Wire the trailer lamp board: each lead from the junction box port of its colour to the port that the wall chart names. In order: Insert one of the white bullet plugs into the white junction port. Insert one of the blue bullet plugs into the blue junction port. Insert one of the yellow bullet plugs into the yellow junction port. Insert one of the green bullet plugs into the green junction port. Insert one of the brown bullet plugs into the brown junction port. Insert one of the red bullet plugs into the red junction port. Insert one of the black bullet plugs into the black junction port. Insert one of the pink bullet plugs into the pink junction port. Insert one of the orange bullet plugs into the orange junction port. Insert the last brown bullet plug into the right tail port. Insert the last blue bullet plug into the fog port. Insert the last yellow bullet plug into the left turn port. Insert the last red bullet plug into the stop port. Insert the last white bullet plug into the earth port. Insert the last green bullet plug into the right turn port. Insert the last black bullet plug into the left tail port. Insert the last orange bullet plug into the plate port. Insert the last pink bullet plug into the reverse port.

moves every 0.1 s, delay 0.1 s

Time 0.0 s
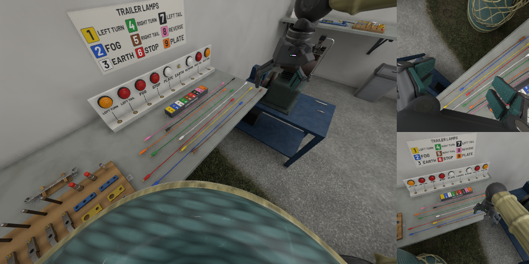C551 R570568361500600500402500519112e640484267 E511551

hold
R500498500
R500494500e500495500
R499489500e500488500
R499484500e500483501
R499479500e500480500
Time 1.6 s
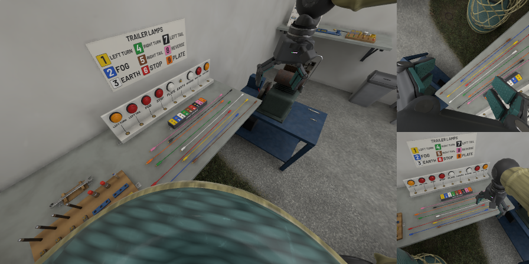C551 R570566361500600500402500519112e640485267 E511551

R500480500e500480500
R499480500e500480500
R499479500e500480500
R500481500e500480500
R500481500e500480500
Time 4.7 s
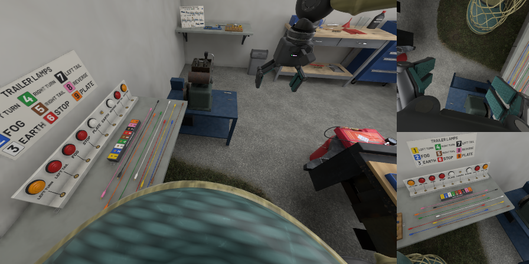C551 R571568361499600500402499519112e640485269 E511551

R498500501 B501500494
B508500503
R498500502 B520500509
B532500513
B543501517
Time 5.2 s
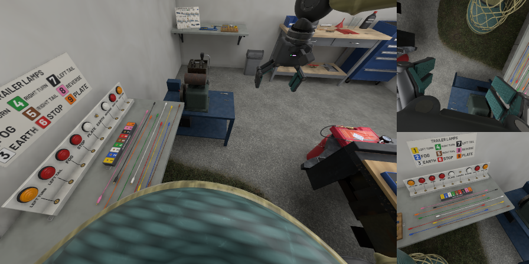C551 R571568361500600501402500519112e641484269 E511551

B551501520
B557501521
B561501523
R499500501 B562501524
B560501523
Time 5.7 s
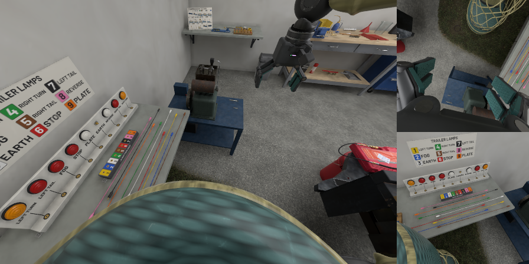C551 R570568361500600500402500519112e640484263 E511551

B556501522
B548501519
R499498497 B538501515
B527501510
B515500505
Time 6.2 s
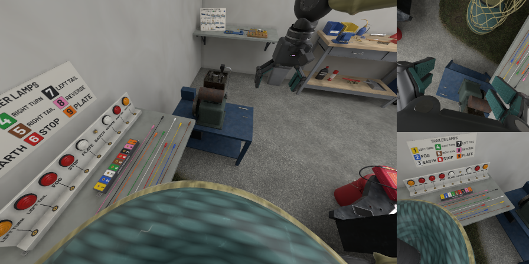C551 R570568361500600499402500519112e640484265 E511551

B504500502
B498500507
R499499498 B496500515
B494500523
B492500530
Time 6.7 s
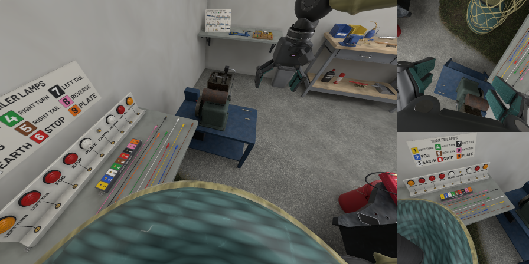C551 R570568361500600500402500519112e641484267 E511551

R498500500 B491500538
B489500545
B488500551
B486500557
B485499563
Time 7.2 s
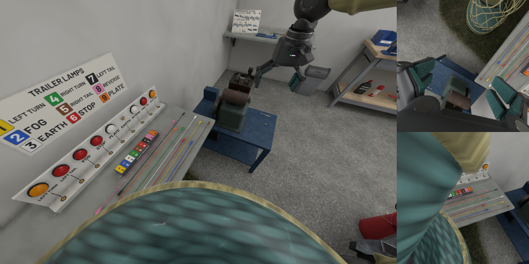C551 R570568361500600500402500519112e641484265 E511551

R499499499 B484499568
R498499500 B483499571
B482499575
B481499579
R499499500 B481499581
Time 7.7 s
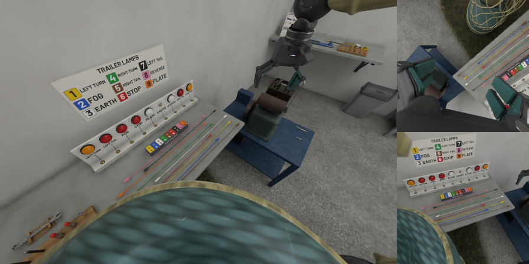C551 R570568361500600500402500519112e640484268 E511551

B481499582
B480499583
B480499584
B480499584
R499500500 B481498582
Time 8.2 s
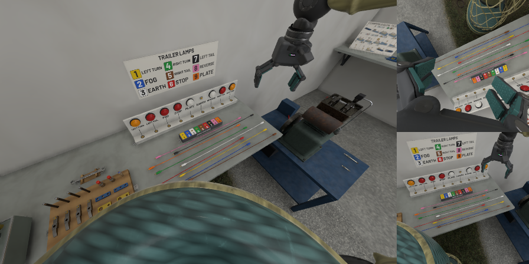C551 R570568361500600500402500519112e641484265 E511551

B481499580
B482499575
B483499572
B484499569
R500500500 B485499563
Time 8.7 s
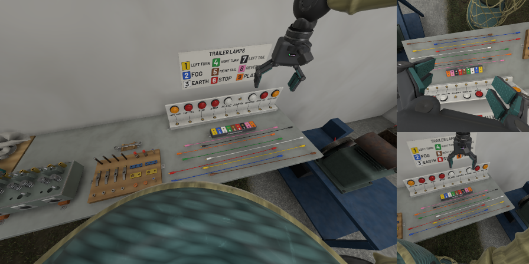C551 R570568361500600500402500519112e640484268 E511551

B486499557
B488499551
B489499544
R500500500 B491499536
R501500499 B493499529
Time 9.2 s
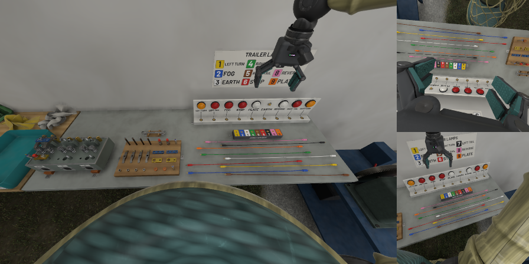C551 R570568361500600500402500519112e641484266 E511551

B494500522
B496500515
R501500499
hold
hold
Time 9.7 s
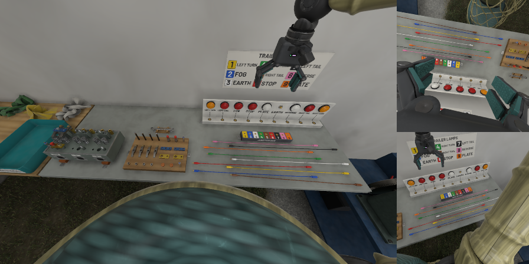C551 R570568361500600500402500519112e640484268 E511551

hold
hold
hold
hold
hold
E488499
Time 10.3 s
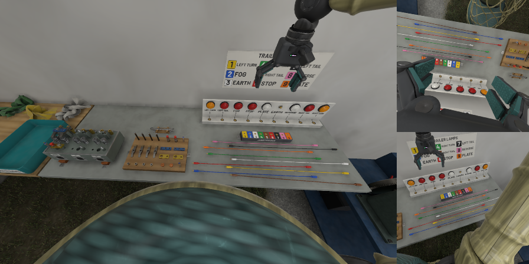C551 R570568361500600500402500519112e640484267 E511551

E462498
E428495
E401494
E389493
E397493
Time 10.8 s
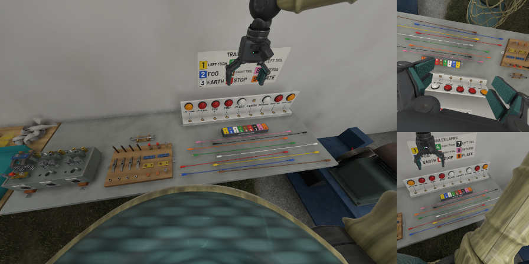C550 R537569374500600500400500494112e627484301 E497550

E423495
hold
hold
hold
hold
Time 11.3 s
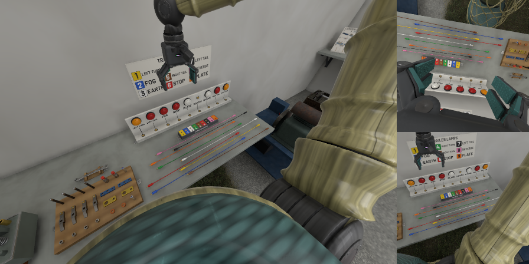C549 R481569377500600500410500457112e592485343 E475549

hold
hold
hold
R500505499497501501460
R500511498494502502460
R501521498489505504460
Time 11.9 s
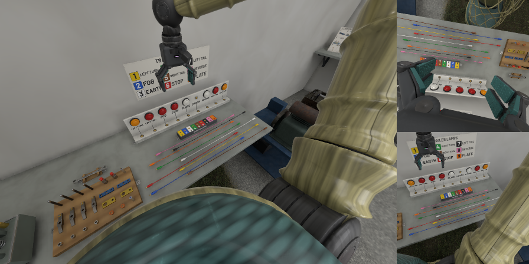C549 R479571377499600497410498457102e591486345 E474549

R502530498484507505470e510529522
R503539497479509506500e513538527
R503544496477510508500e516544528
R503547494476512508500e517547526
R503547493476513507500e517548523
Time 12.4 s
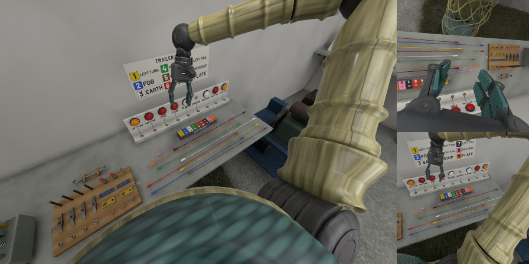C549 R480590375485592464406475477062e597502356 E474549

R503548492477514506500e517549520
R503549492478516506500e518550517
R504551490478517505500e519548513
R504552489478517504500e517547511
R503552488479518502500e515547509
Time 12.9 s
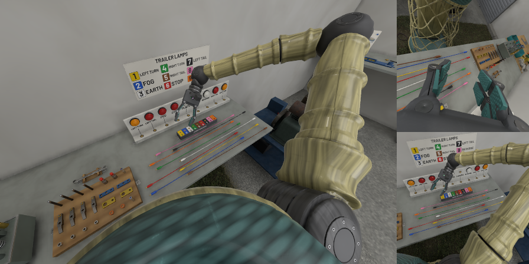C549 R482618371461567437409464518062e605528367 E474549

R503552487480519501500e515546506
R503553485481519500500e514545504
R503554484482520498500e514544502
R502554484482521497500
R500552484483520496500
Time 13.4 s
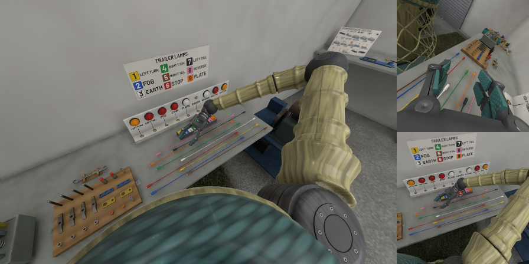C549 R483644364440545434421476556062e613553370 E474549

R498545486486518496500
R496536489489516496500
R496525492493512496500
R497514495496507497500
R497505498
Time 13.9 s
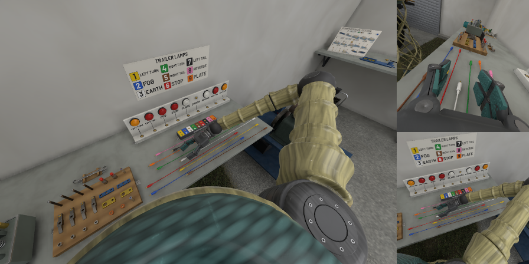C549 R482668358423534446442499582062e615569371 E474549

R498502499500501500500
hold
hold
hold
hold
hold
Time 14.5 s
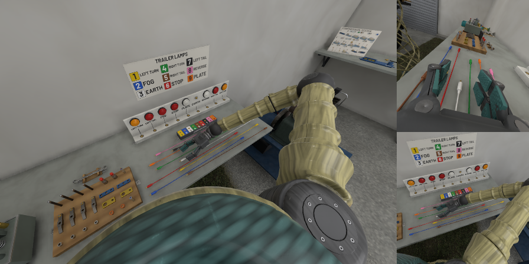C549 R482669357422534447444500583062e616571371 E474549

hold
R499499499
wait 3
R498503499500500500460
R496507499500500500460
R494513499500501500460
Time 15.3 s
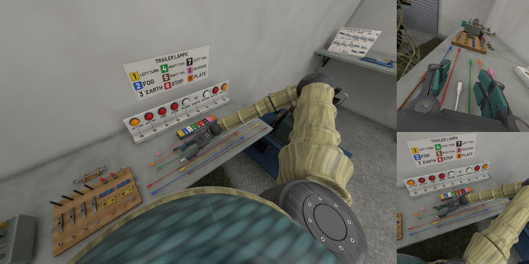C549 R481669357422534447444500583062e615571371 E474549

R493517499500501500469
R494517499
R496514499
R499509499
R500505500e501507499
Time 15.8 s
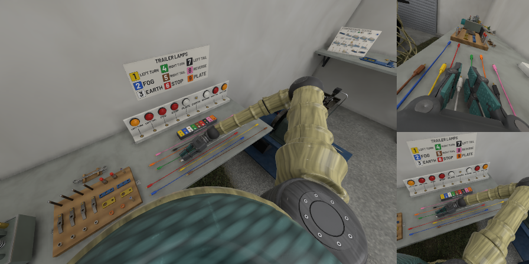C549 R478676357422534447444500583017e611576374 E474549

hold
hold
hold
hold
hold
R500500499501500500483
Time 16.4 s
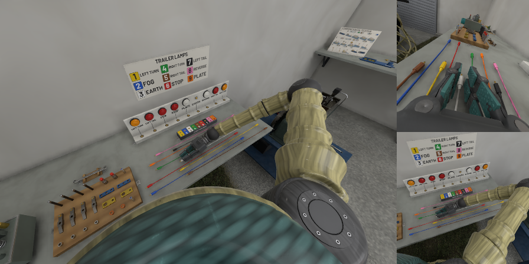C549 R478678357422534448444500583017e611578373 E474549

hold
hold
hold
R500497500
R501493501
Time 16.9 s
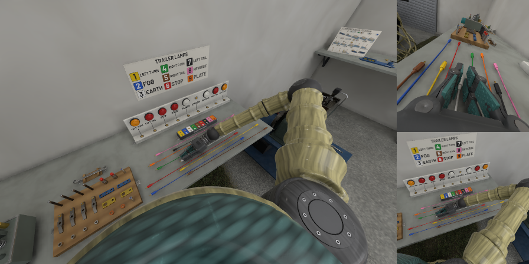C549 R479678357422534448444499583011e611578373 E474549

R502486505499501498500
R503478511498501495500
R503471519498501489500e500464499
R502467528498502483500e497456499
R500468530499502479500e489454501
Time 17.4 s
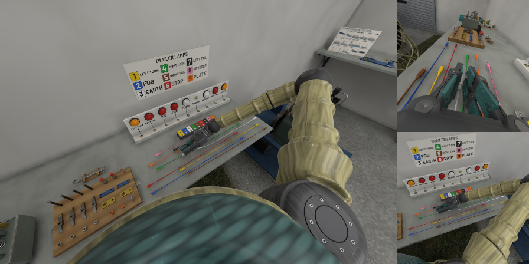C549 R480669362424540449446506584011e612568372 E474549

R497473527500501478500e477448505
R496478524501501479500
R496479523503501478500
R495481522505501477500
R495483521507501476500
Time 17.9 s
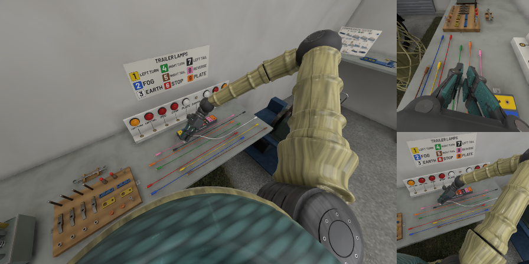C549 R480654376443566451456525586011e599539374 E474549

R495488520507502476500e430437495
R495492520507503477500e427446491
R496497521508504477500e423454489
R497502521509504477500
R496504521509505477500
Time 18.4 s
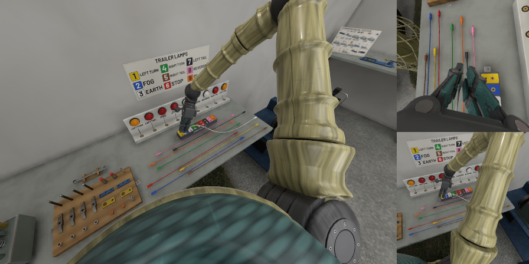C549 R478649389478591465474530592011e562508371 E474549

R496506521510507478500
R496506522511507479500
R498507523512508479500e417493477
R498509523513508479500e418501476
R498512523513508481500
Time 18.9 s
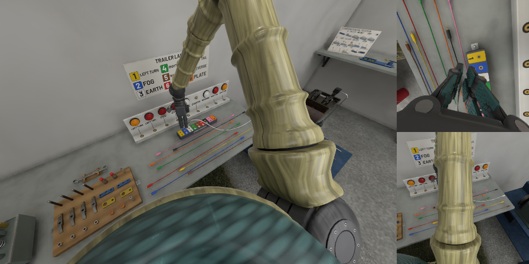C549 R477651402512598483498517598011e519497361 E474549

R498515523512507484500
R500517519509505488500
R501518515506503493500
R501515510503501497500
R501510506
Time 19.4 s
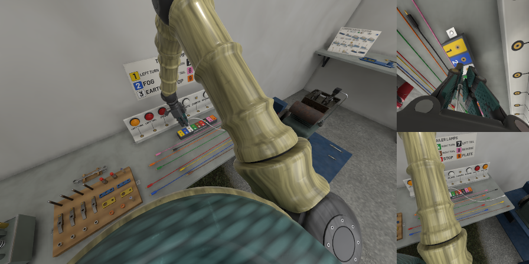C549 R477660412532594496510501599011e489505354 E474549

R500505502
hold
hold
hold
hold
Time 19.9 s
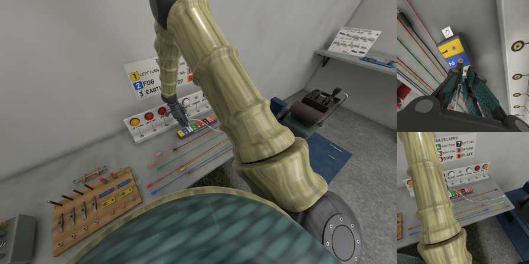C549 R477661413533594497510500599011e487508355 E474549

hold
hold
R500500500
hold
hold
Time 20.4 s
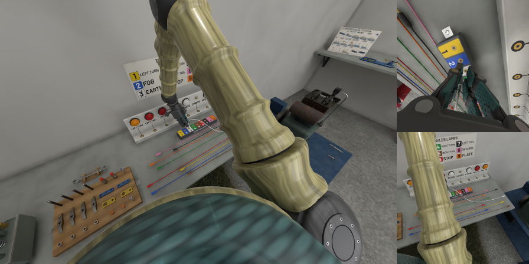C549 R477662413533594496510500599011e487508355 E474549

R501503504501500500500
R502507508
R501509507
R500508503
R500507500
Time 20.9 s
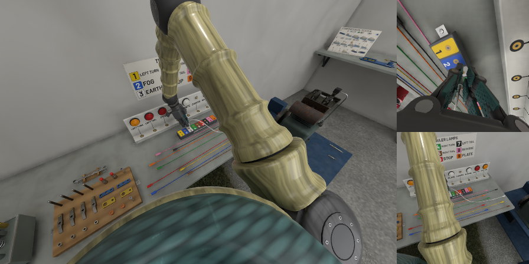C549 R477665416533594497510500599011e487511356 E474549

R500507499
R499508500e501506504
R499510500
R499512500
R499514500
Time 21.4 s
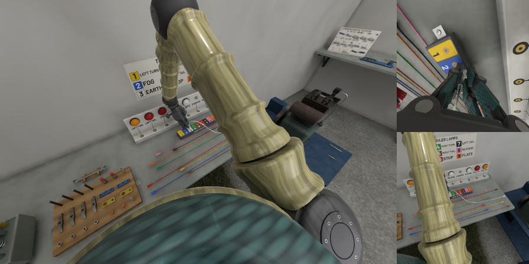C549 R477667416534594497510499599011e486514358 E474549

R499513500
R500511500
hold
hold
hold
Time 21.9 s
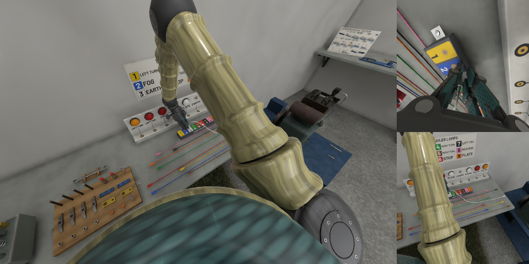C549 R477669417534594497510499599011e484516359 E474549

R500505500
R500501500500500502511
R500500500
hold
hold
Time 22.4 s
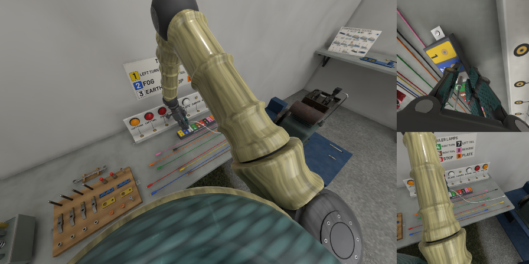C549 R477669416533594497510500599022e486515358 E474549

R500499499
R500495499
R499489499
R498481497500499501500
R498474494499498503500e518477496
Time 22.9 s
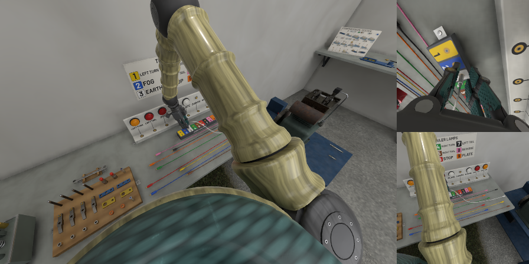C549 R477666415532595497510499599022e486513357 E474549

R495471486496496508500e533471499
R492471477493494512500e545469502
R489475468491492517500
R487478461490491521500
R487481458489490523500
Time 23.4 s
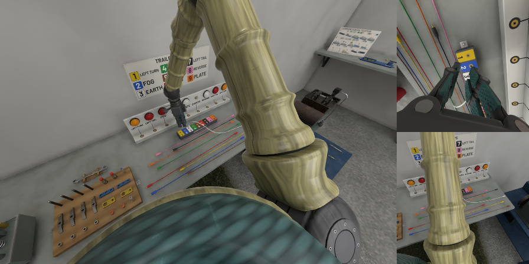C549 R473651404512599490498510599022e506498357 E474549

R487484458490490523540
R488489458490491524500
R489494456490492524500e570516518
R491500454490494525500e559523517
R490505452490495525500e558534520
